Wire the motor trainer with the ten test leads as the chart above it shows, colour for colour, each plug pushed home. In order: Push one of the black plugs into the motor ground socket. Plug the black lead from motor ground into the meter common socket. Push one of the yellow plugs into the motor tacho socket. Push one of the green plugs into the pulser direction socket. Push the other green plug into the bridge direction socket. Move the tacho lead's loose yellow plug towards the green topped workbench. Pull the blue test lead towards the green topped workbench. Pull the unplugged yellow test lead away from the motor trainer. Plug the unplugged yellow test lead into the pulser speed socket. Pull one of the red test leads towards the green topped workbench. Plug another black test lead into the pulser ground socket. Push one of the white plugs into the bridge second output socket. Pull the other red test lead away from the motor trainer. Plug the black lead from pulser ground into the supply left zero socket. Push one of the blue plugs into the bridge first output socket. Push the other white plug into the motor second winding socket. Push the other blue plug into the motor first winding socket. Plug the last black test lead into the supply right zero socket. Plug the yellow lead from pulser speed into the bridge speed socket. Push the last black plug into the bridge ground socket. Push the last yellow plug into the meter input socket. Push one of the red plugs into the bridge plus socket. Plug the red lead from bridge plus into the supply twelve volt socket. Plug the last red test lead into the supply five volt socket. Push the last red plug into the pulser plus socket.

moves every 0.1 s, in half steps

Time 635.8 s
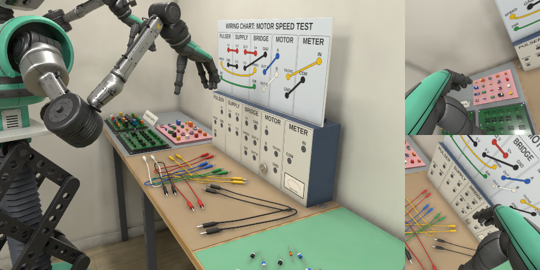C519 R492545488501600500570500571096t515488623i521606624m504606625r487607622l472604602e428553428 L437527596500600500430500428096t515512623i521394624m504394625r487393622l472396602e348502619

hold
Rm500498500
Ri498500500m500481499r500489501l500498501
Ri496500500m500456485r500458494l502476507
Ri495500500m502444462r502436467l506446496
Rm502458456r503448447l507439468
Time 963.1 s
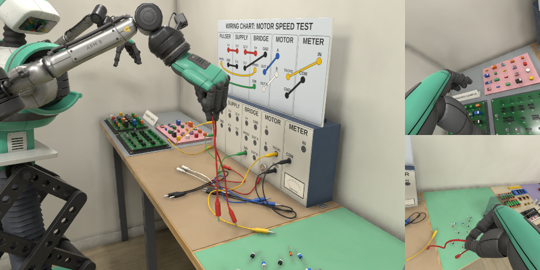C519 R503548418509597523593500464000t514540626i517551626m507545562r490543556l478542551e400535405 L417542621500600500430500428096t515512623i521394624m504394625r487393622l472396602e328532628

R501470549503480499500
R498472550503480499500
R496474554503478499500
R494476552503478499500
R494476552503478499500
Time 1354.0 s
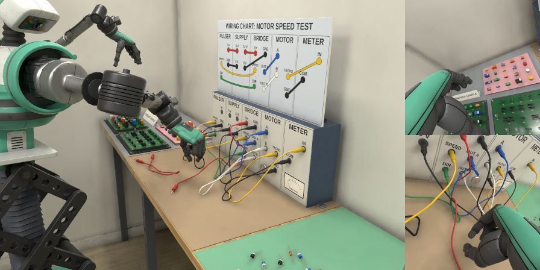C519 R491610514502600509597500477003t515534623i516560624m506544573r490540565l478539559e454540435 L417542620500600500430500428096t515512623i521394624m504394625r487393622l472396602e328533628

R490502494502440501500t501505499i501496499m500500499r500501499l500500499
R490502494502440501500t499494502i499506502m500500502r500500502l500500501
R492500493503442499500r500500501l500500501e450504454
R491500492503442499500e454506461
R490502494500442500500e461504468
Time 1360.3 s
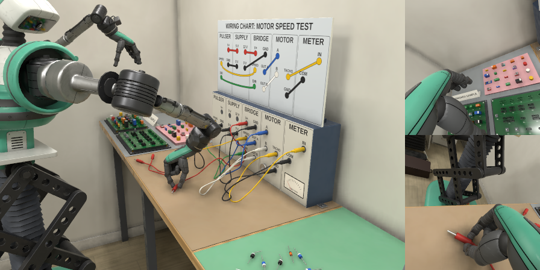C519 R477627500499599489404501526001t515535624i516556625m507545564r490541557l479541552e460542444 L417542621500600500430500428096t515512623i521394624m504394625r487393622l472396602e328533628

R498498499t501512497r499501499l500501499
Ri501492497r500501499
R500496500
R500492500
R500486500
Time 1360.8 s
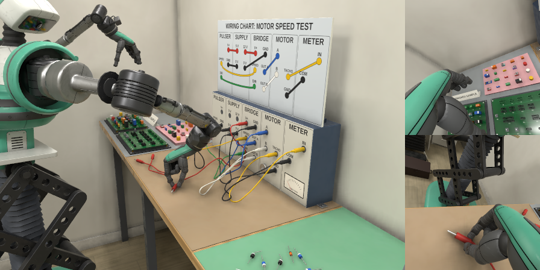C519 R476626500498599489404501527000t515536624i516558625m507545563r490542557l478542551e460541444 L417542621500600500430500428096t515512623i521394624m504394625r487393622l472396602e328533628

R500482500500504500500
R502478504499516502500t502509497i502490496r500501499
R506476506496530502500
R509476508496538502500
R509476508496542502500
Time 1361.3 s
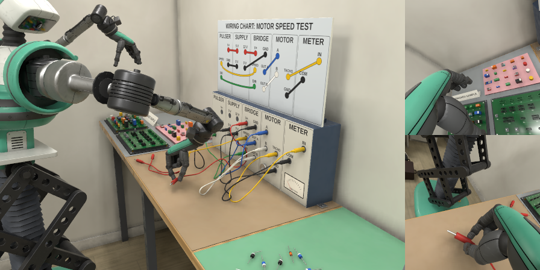C519 R478620501494599488411500546000t515536624i516557625m507545563r490543556l478542551e458541441 L417542621500600500430500428096t515512623i521394624m504394625r487393622l472396602e328533628

R508476510496542502500
R508474510496540502500
R507474511496540502500
R508476514498540503500
R508476514498540503500
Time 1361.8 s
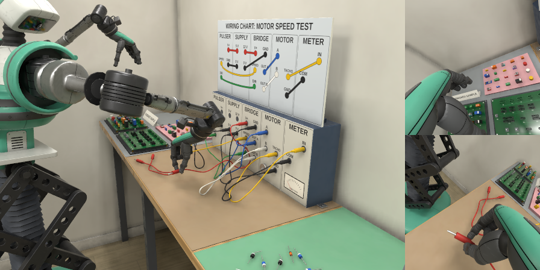C519 R480614504487599489434500575000t515536624i516557625m507545563r490543556l478542551e455540436 L417542621500600500430500428096t515512623i521394624m504394625r487393622l472396602e328533628

R508476514498540503500
R508476514498540503500
R511476513498542503500
R509476512498542503500
R508476514498540503500
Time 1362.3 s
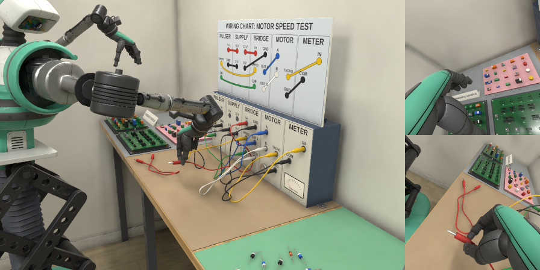C519 R482608508480598493465500594000t515536624i516557625m507545563r490543556l478542551e451539431 L417542621500600500430500428096t515512623i521394624m504394625r487393622l472396602e328533628

R508476514498540503500
R508478514498540503500
R509478512500540504500
R510480515501540503500e481504484
R511482513501540503500e481506484
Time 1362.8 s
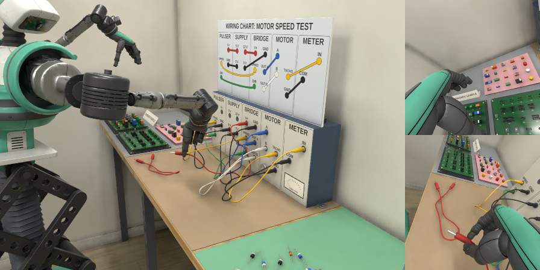C519 R484603512476597499496500600000t515536624i516557625m507545563r490543556l478542551e447539426 L417542621500600500430500428096t515512623i521394624m504394625r487393622l472396602e328533628

R511484513500540504500e482504487
R511482513500542504500e485502486
R509484512500542504500e485502486
R509486512501540503500
R511484513502540504500
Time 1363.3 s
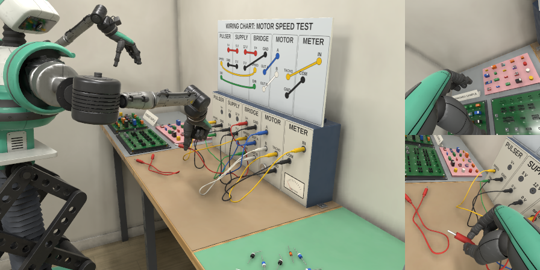C519 R486599516474596509535500594000t515536624i516557625m507545563r490543556l478542551e443540423 L417542621500600500430500428096t515512623i521394624m504394625r487393622l472396602e328533628

R511486513502540504500
R508486514500540504500
R508484514500540504500
R511484513500542504500
R511486513502542504500
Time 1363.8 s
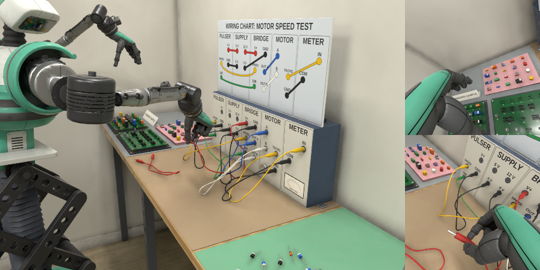C519 R489595520475595519566502575000t515536624i516557625m507545563r490543556l478542551e441539421 L417542621500600500430500428096t515512623i521394624m504394625r487393622l472396602e328533628

R510486515502542504500
R510486515502540504500
R511486516502540504500
R511488516503540502500
R513490517503542502500
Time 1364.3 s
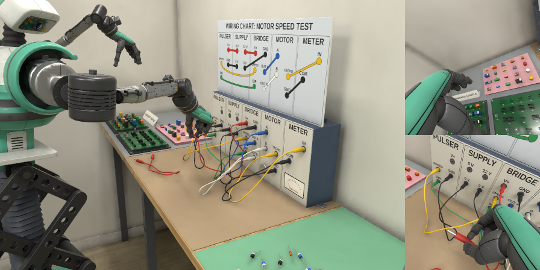C519 R492592524481594530588502548000t515536624i516557625m507545563r490543556l478542551e442539422 L417542621500600500430500428096t515512623i521394624m504394625r487393622l472396602e328533628

R512490519506542501500
R513490522506542501500
R511490521506540501500
R512490519504542500500
R512492519504542500500
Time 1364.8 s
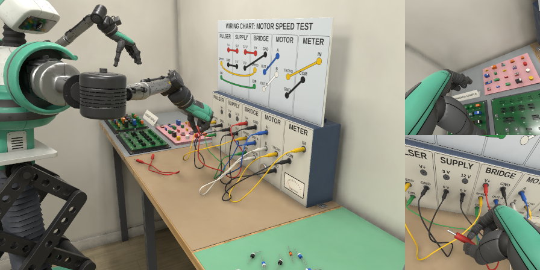C519 R496589529493592539599501514000t515536624i516557625m507545563r490543556l478542551e446538426 L417542621500600500430500428096t515512623i521394624m504394625r487393622l472396602e328533628

R513492522506540501500t502511496i501492497
R514492520506540501500
R514490520506542501500
R512492519506542501500t501509497i501490497
R514492520504540500500e536492545
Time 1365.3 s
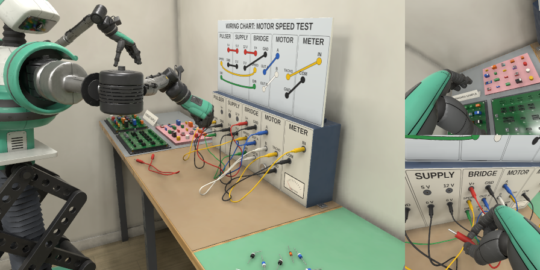C519 R500587535507589544597503478000t516536624i516558625m507545563r490543556l478542551e454538434 L417542621500600500430500428096t515512623i521394624m504394625r487393622l472396602e328533628

R516496516504540500500
R520496517505540499500
R521504512507540500500
R523502512508540498500
R524504510507540497500
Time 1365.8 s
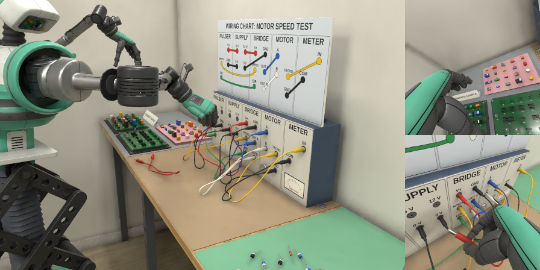C519 R506587538524586544584505446000t516536624i516558625m507545563r490543556l478542551e461537446 L417542621500600500430500428096t515512623i521394624m504394625r487393622l472396602e328533628

R524504510507540497500
R525504513505540499500
R523502512505538499500
R515502506504524498500e511494532
R506502501503510499500
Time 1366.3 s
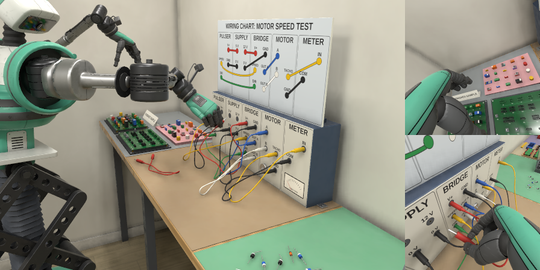C519 R512588540537584539565506425000t516536624i516558625m507545563r490543556l478542551e466537458 L417542621500600500430500428096t515512623i521394624m504394625r487393622l472396602e328533628

R500498500
R498496499500500500500
R498498499
hold
hold
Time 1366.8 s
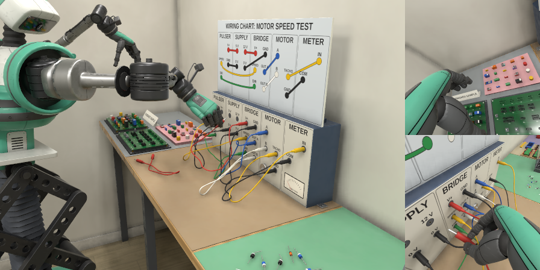C519 R512588540537584539565507424000t516536624i516558625m507545563r490543556l478542551e466537458 L417542621500600500430500428096t515512623i521394624m504394625r487393622l472396602e328533628

hold
hold
hold
hold
hold
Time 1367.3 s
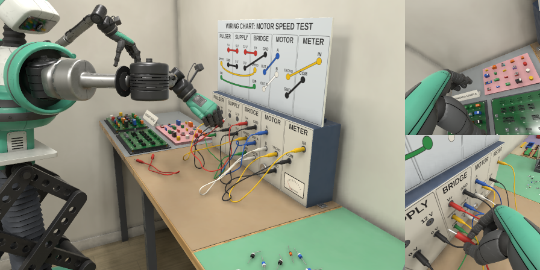C519 R512588540537584539565507424000t516536624i516558625m507545563r490543556l478542551e466537458 L417542621500600500430500428096t515512623i521394624m504394625r487393622l472396602e328533628

hold
hold
hold
hold
R506498506500506512500
R512498512500510523500
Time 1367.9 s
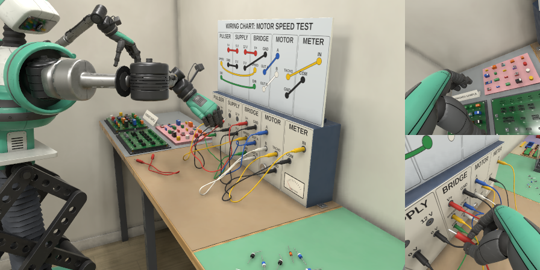C519 R512588540535585539564508424000t516536624i516558625m507545563r490543556l478542551e466537459 L417542621500600500430500428096t515512623i521394624m504394625r487393622l472396602e328533628

R516496516500514531500
R516496516502514532500
R516496516505514531500
R515498514505514531500
R515496514506512529500
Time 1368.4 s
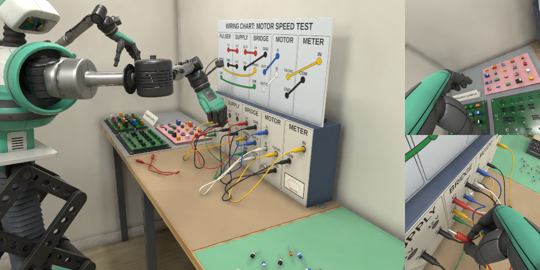C519 R515588544516591538549526417000t516536624i516558625m507545563r490543556l478542551e468536468 L417542621500600500430500428096t515512623i521394624m504394625r487393622l472396602e328533628

R515496514506512525500
R519498516504508516500
R520498517
R520498514
R515498509
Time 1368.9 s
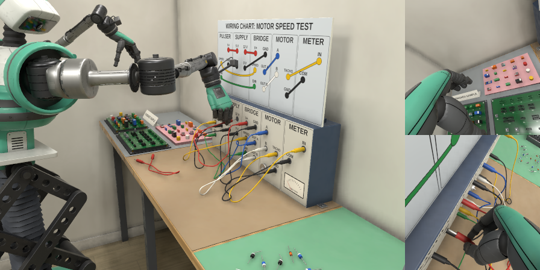C519 R520587548506591541541535416000t516536624i516558625m507545563r490543556l478542551e469536475 L417542621500600500430500428096t515512623i521394624m504394625r487393622l472396602e328533628

R509500505
hold
hold
Rt500508498i502489496
hold
